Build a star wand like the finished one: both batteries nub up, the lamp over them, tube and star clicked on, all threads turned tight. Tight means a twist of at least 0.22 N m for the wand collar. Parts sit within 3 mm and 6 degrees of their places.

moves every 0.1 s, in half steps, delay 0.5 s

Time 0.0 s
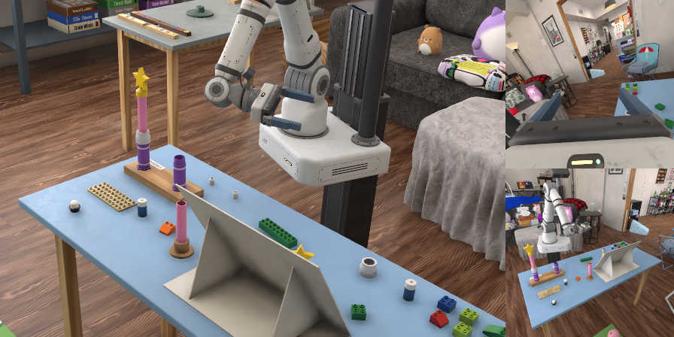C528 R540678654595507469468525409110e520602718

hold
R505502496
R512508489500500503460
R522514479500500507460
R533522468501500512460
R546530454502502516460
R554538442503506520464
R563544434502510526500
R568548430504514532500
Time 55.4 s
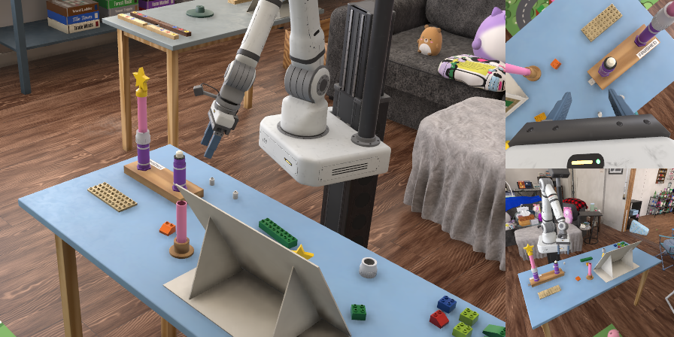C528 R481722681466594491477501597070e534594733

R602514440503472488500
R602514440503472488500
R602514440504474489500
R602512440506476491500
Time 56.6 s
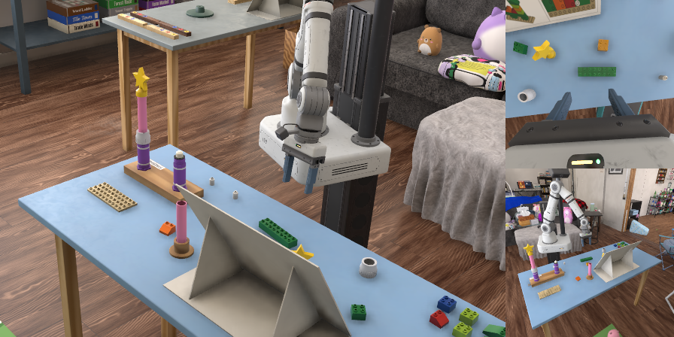C528 R539728647491599488432502573070e545599715

R595520447506486495500
R592524450505488496500
R584528453505488496500
R572534462505490496500
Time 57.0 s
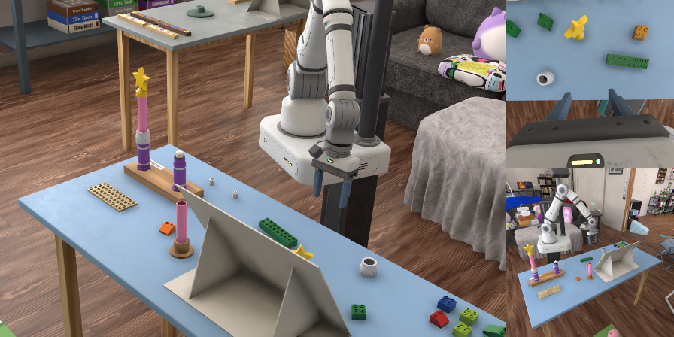C528 R560731635496600493423501564070e552604704

R551540475503494498500
R533542488502496499500
R518536497
R506526501
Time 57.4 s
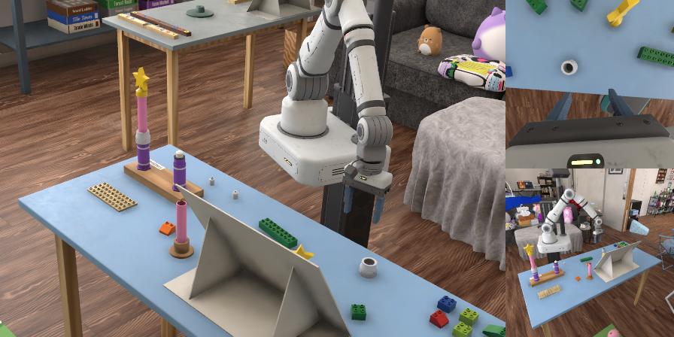C528 R579735624499600497417500556070e561612693

R501514502
R498508501
hold
hold
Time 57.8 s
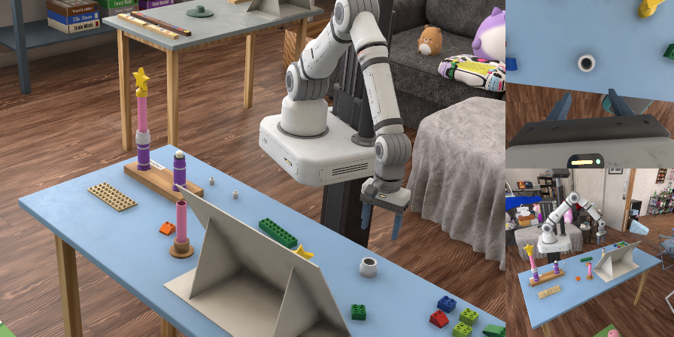C528 R589743620500600500415500552070e568621685

hold
R495504494
R490510483
R481518471
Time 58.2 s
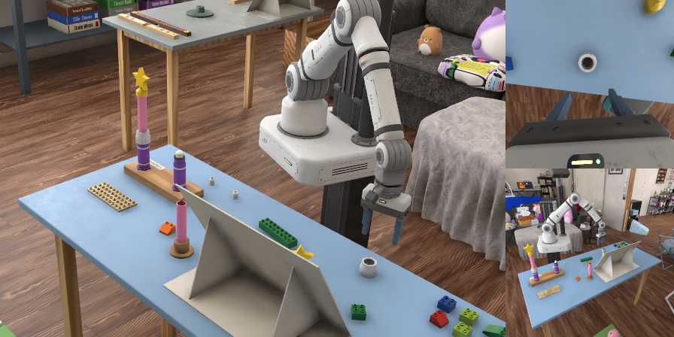C528 R589746620500600500415500552070e569623683

R478524464
R474534457
R472540456
R480546470
R491548487
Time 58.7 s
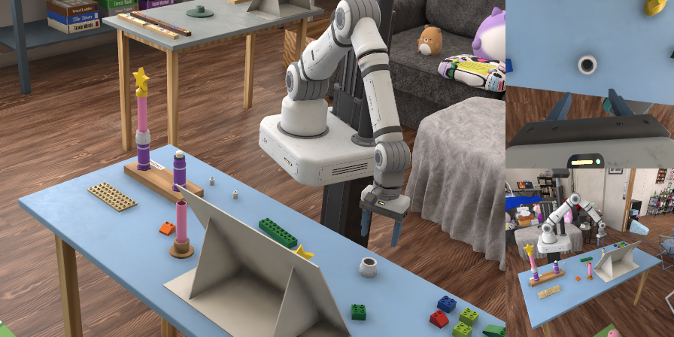C528 R588747619500600500415500552070e568624682

R499542498
R500532500500500500470
R500520500
R500510500
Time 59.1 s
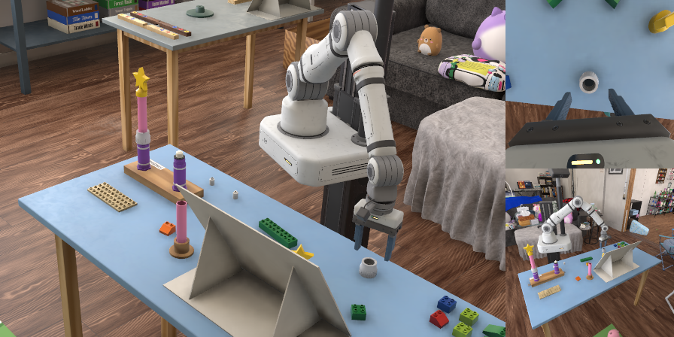C528 R583754610500600500415500552070e566631675

R500504500
hold
hold
hold
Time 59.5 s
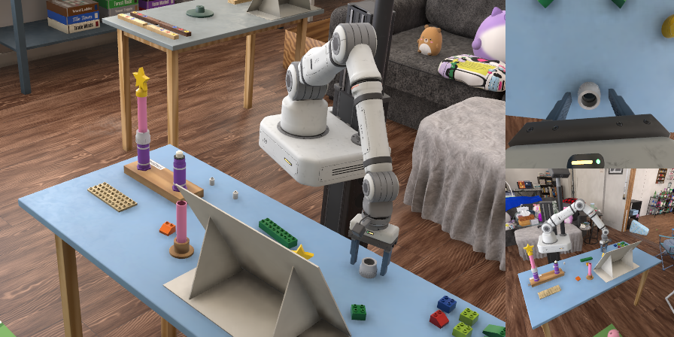C528 R582762609500600500415500552070e566636671

hold
R500500500500500500496
hold
hold
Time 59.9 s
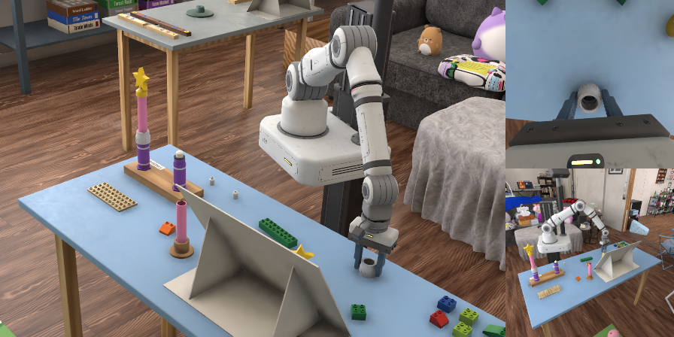C528 R582764609500600500415500552043e566637671

R500490500
R500478500
R498464501
R493454508
R475446521
R456446535500502500500
R438448548500504500500
R426452555500506500500
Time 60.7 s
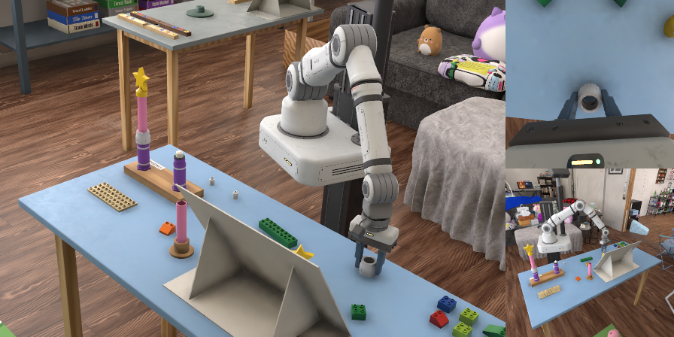C528 R582761609500600500415500552043e566635672

R419456562501508502500
R414460566501508502500
R411464568501508502500
R411466568500508500500
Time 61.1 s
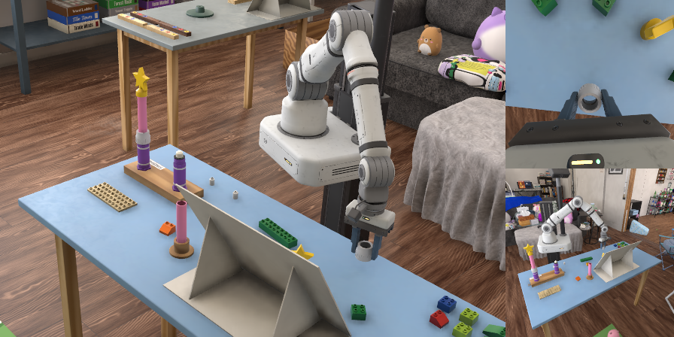C528 R577752612500600500415500553043e563628677

R411468568500510500500
R409470569501510502500
R409470569501512502500
R409470569503512500500
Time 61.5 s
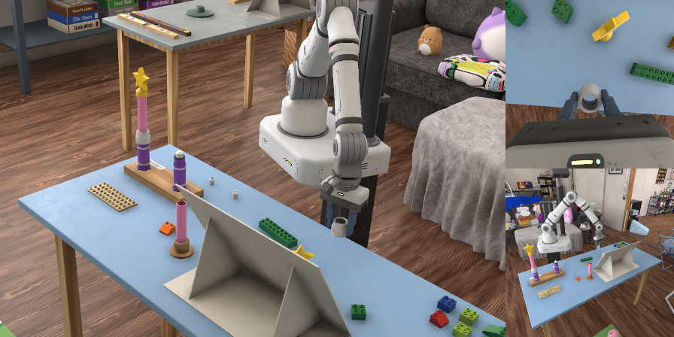C528 R562743624500600500418500557043e554616687

R409470569503514500500
R409470569501514502500
R411470571501516502500
R411470571500518500500
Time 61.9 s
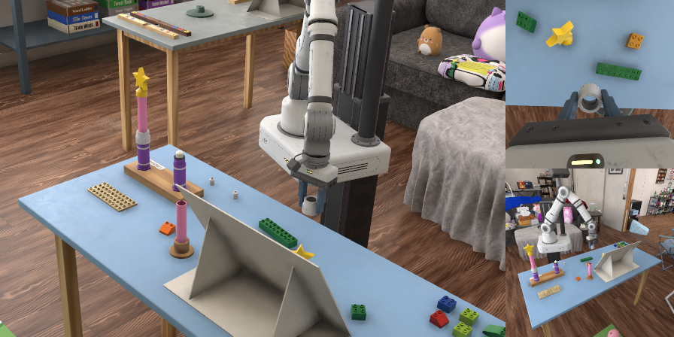C528 R543736638500600499422501562043e545607699

R409470569500520500500
R409470569501520502500
R409472569501522502500
R408472570501524502500
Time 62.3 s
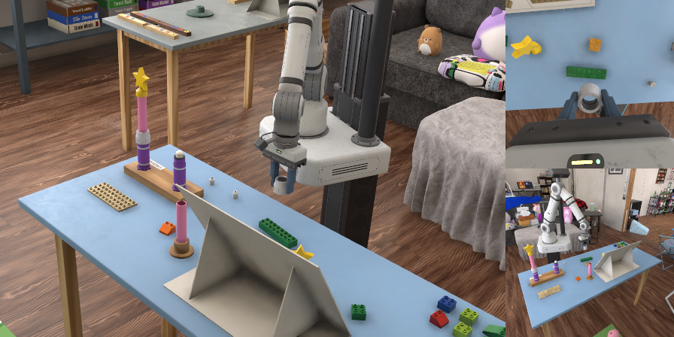C528 R523729654500600500429500570043e537600715

R408474570501524502500
R408474570501524502500
R409478569503526500500
R411482568503526500500
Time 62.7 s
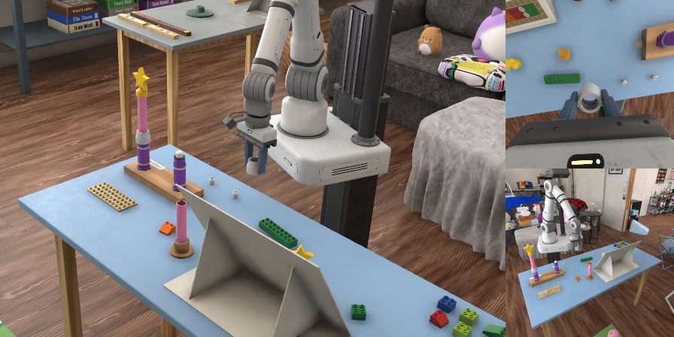C528 R507724666501600499438501578043e533597724

R420490564501524502500
R430498557501520502500
R448514544501514502500
R466530528501510502500
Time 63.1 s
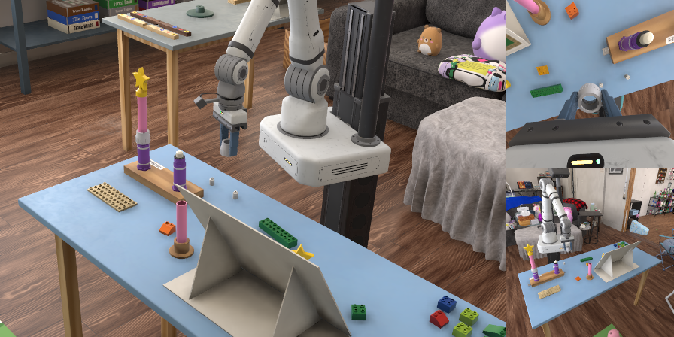C528 R487718682500600499453501588043e530595734

R485534513
R498526504
R503518500
R502510499
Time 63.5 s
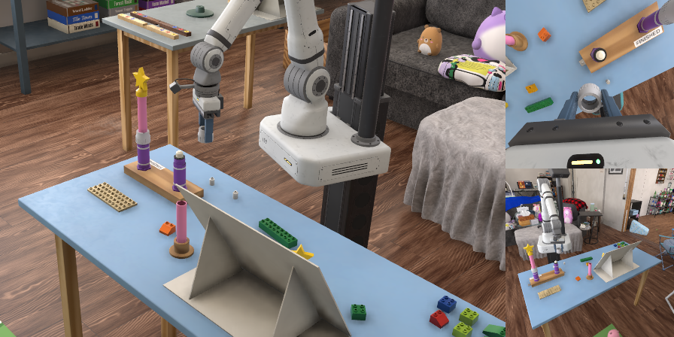C528 R473717693500600500467501594043e527595736

hold
hold
R500500500
hold
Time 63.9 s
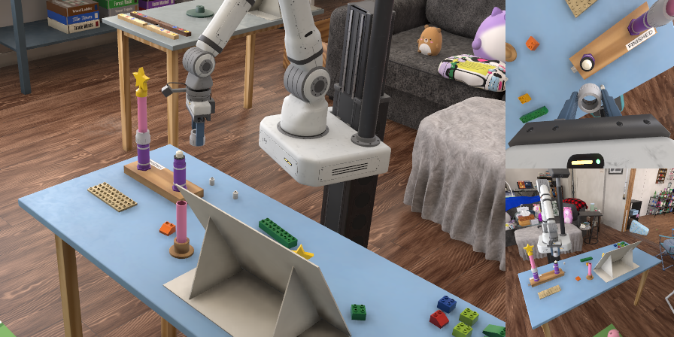C528 R469723697500600500471500596043e521597734

hold
R493500498
R484502495
R474504492
R468504491
R463502487
R461506487
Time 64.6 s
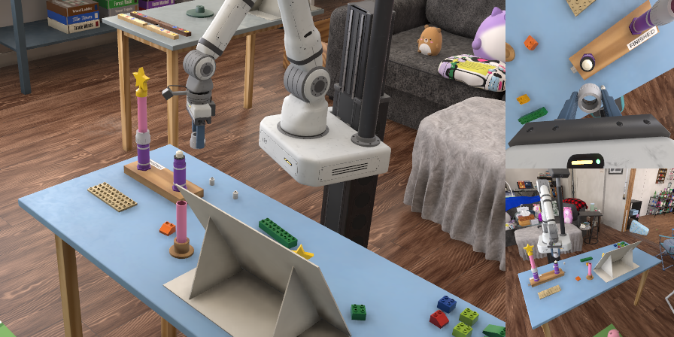C528 R469724697500600500471500596043e521597734

R462512488
R471518491
R485520496
R494520499
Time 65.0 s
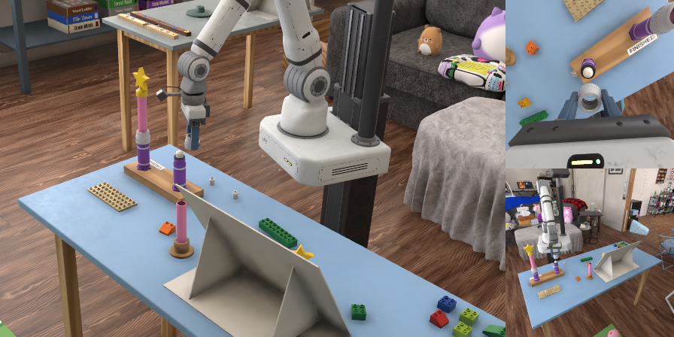C528 R464725696500600500471500596043e516599731

R500514500
R500508500
hold
hold
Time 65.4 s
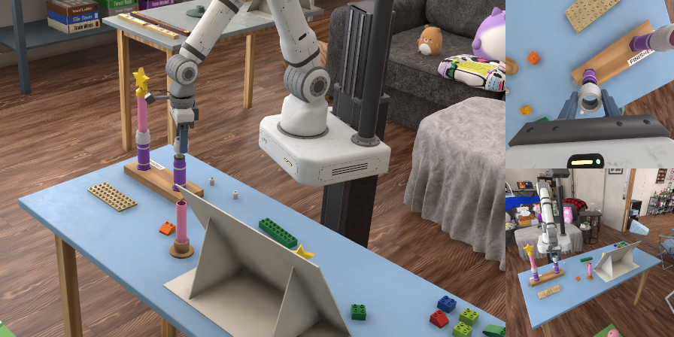C528 R457727693500600500471500596043e510602729

hold
R500502500
R500506500
R500510500
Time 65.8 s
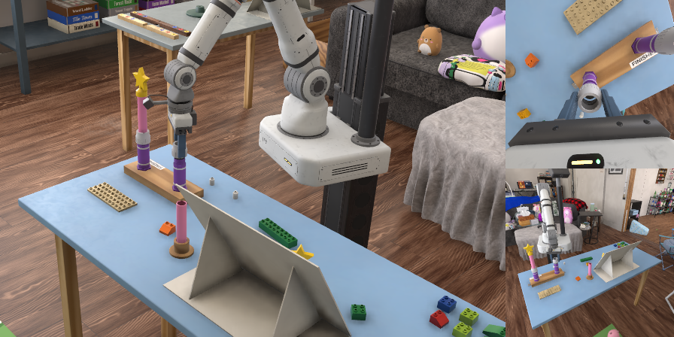C528 R457730693500600500471500596043e509602728

R500512500
R500512500
R500512500
R502510499
R500500500
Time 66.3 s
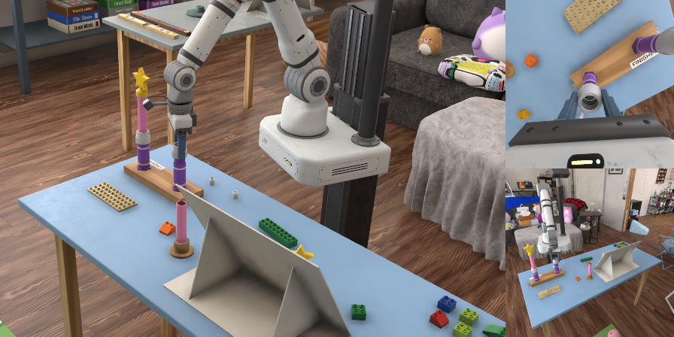C528 R456731693500600500471500596043e509603727

hold
hold
hold
hold
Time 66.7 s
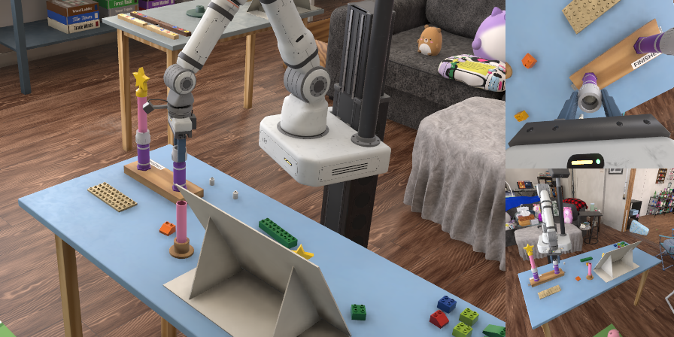C528 R456733693500600500471500596043e507604727

hold
R500500500500504500500
R502500499500524500500
R500500500500552500500
R500500500500582500500
R500500500499604498500
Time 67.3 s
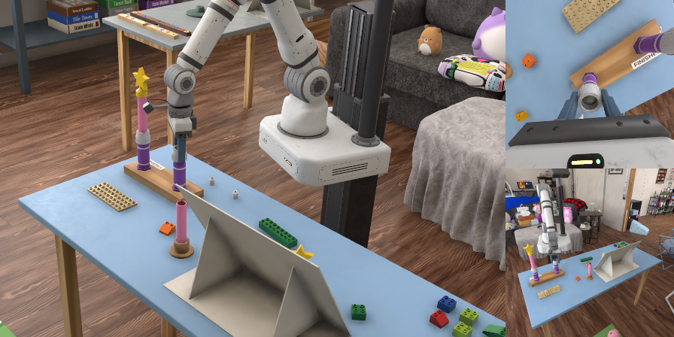C528 R456733693500600500471500596043e507604727

R500500500499614498500
R500500500500618500500
R502500499500618500500
R502500499498618501500
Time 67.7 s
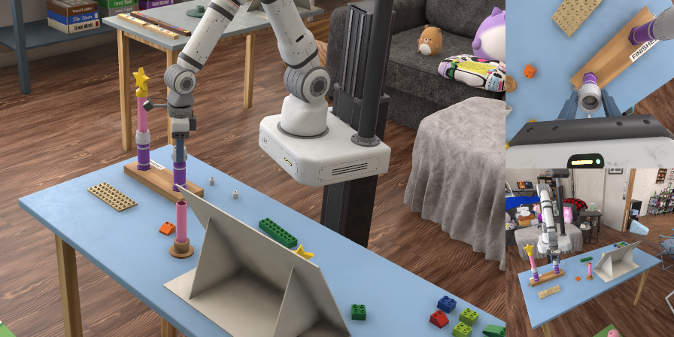C528 R456733693500600500494500600043e507604726

R500500500498616501500
R500500500497616500500
R500500500497618500500
R500500500498618501500
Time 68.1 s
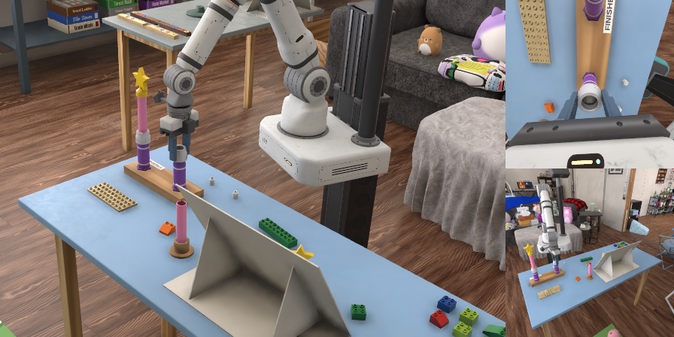C528 R456733693500600500568500574043e507604726

R500500500500618500500
R500500500500618500500
R500500500500618500500
R500500500498618501500
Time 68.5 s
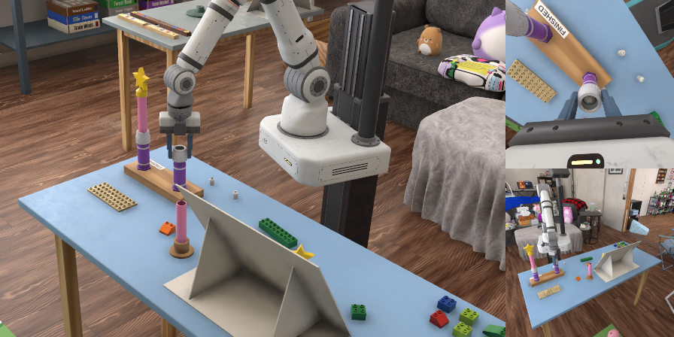C528 R457733693500600500600500501043e507604726

R500500500498618501500
R500500500498618501500
R500500500500616500500
R500500500500616500500
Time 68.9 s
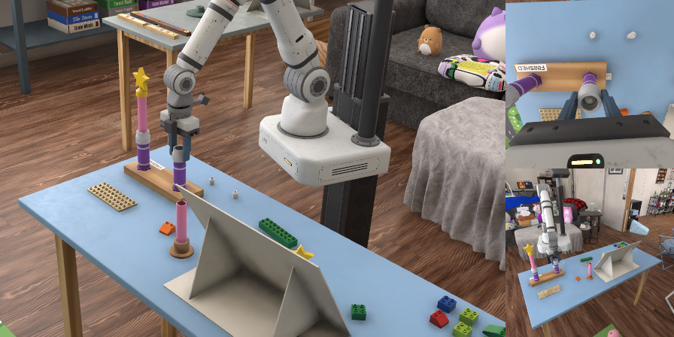C528 R456733693500600500561500421043e507604726

R500500500498618501500
R500500500498618501500
R500500500498618501500
R499500498498618501500
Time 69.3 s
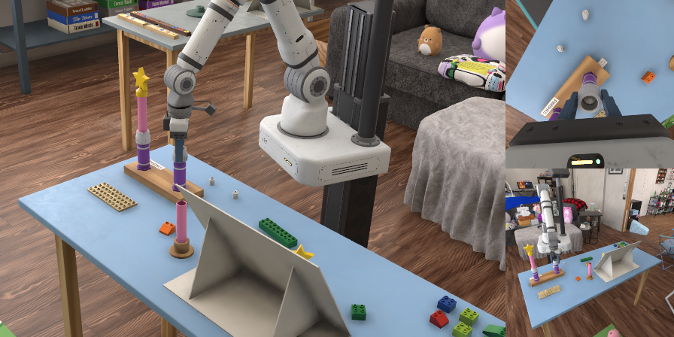C528 R457733693500600500493500400043e507604726

R499500498498618501500
R499500498498618501500
R500500500498618501500
R500500500498614501500
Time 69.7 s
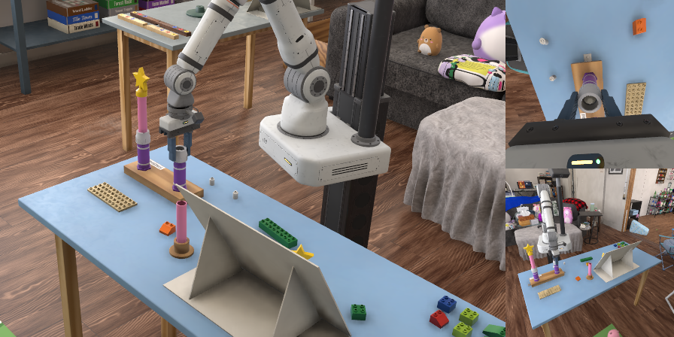C528 R457733693500600500422500437043e507604726

R500500500498596501500
R500500500500570500525
R500500500500518500500
R500500500500464500500
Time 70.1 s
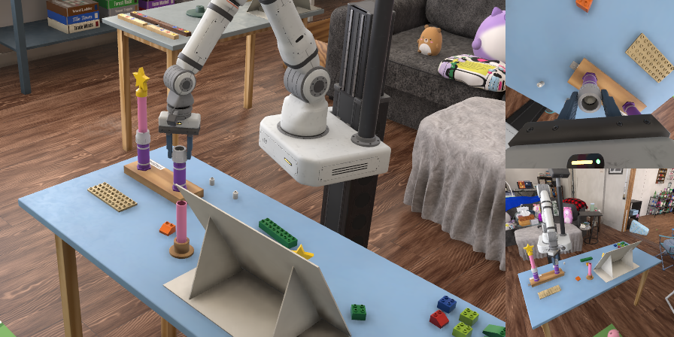C528 R457734693500600500401500515043e507604726

R500500500500418500500
R500500500500394500500
R500500500500384500500
R500500500500382500500
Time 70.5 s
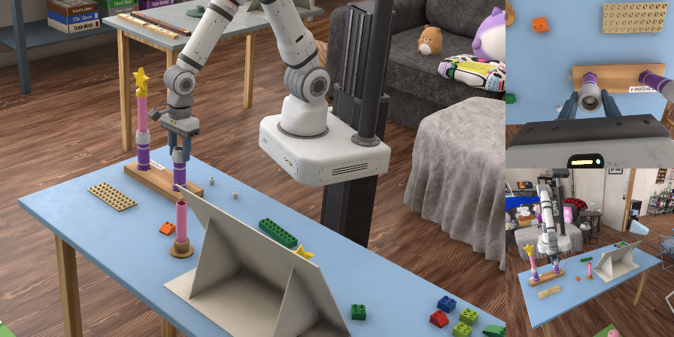C528 R457734693500600500426500568044e507604726

R500498500500380500500
R500498500500380500500
R500500500500382500500
R500500500500382500500
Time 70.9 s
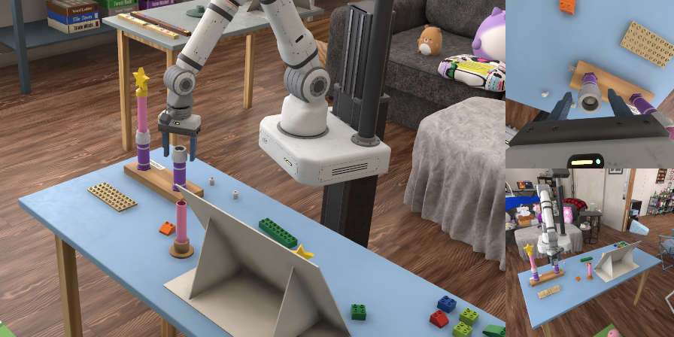C528 R456734693500600500400500506068e507604726

R500500500501382502500
R500500500501380502500
R502500499502380499500
R500500500502382499500
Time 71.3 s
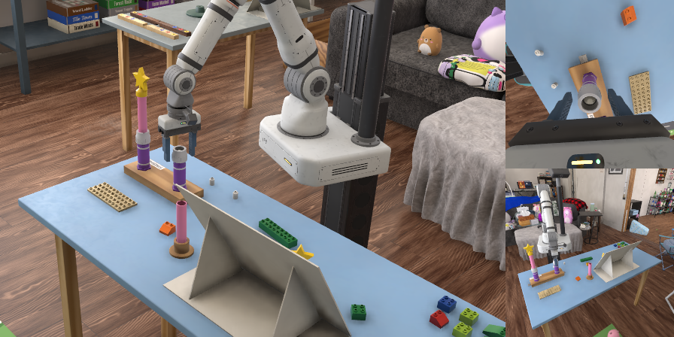C528 R456734693500600500422500437068e507604726

R500500500500382500500
R501498502500380500500
R500498500500380500500
R500500500500382500500
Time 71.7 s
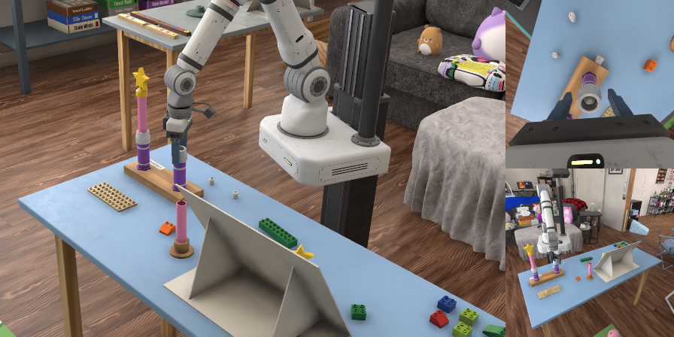C528 R456734693500600500494500400068e507604726

R500500500501382502500
R500500500501382502500
R500500500502380499500
R500500500502380499500
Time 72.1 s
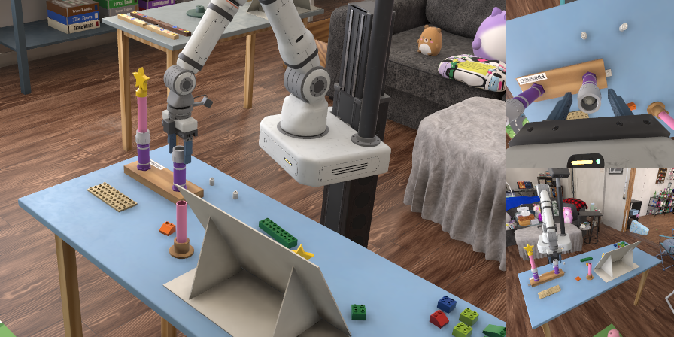C528 R457734693500600500570500429068e507604726

R500500500500382500500
R501498502500382500500
R501500502500382500500
R500500500500380500500
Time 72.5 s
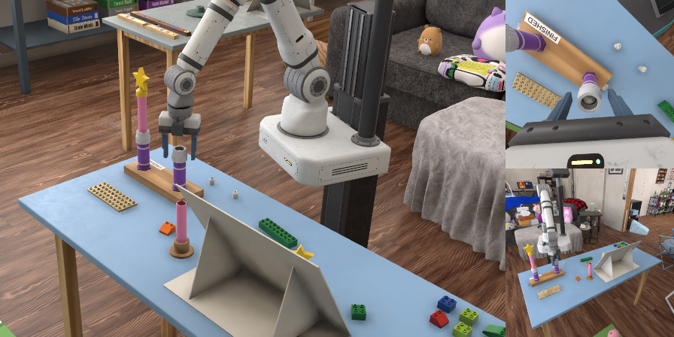C528 R457734693500600500600500503068e507604726

R500500500500380500500
R500498500500384500472
R500500500500402500500
R500500500500426500500
